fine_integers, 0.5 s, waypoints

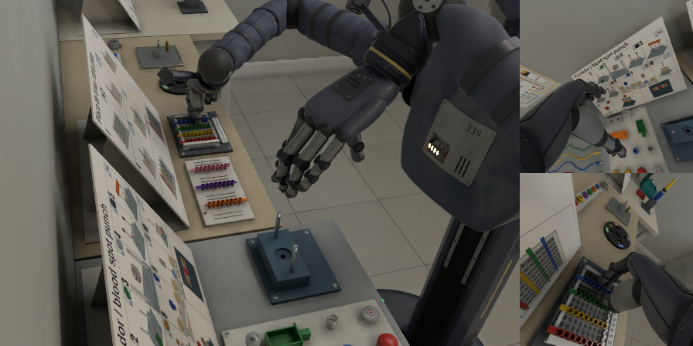R 391 -513 31, 0 -3 -100, -23 -97 3, 11, tips 14 34 124, 24 60 126, 6 60 125, -10 42 56, -22 42 51. L 494 82 335, 0 0 -100, -100 0 0, 96, tips 15 12 123, 21 -106 124, 4 -106 125, -13 -107 122, -28 -104 102. Camera 858 502 742, -43 -66 -61, -87 49 8
39128,-51304,3076,30898,-3636,87,1135,1437,3375,12410,2378,5976,12552,633,6044,12487,-970,4221,5617,-2189,4165,5117,49449,8183,33519,22213,-22207,-6,9600,1506,1198,12309,2108,-10568,12423,399,-10622,12529,-1253,-10688,12155,-2815,-10439,10221

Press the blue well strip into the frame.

39751,-53040,4276,30643,-3265,-88,1212,1450,3379,12415,2377,6031,12553,627,6008,12478,-967,4092,6199,-2099,3896,5677,49463,8126,33543,22210,-22203,0,9600,1506,1197,12309,2108,-10568,12423,399,-10622,12529,-1253,-10688,12155,-2815,-10439,10221
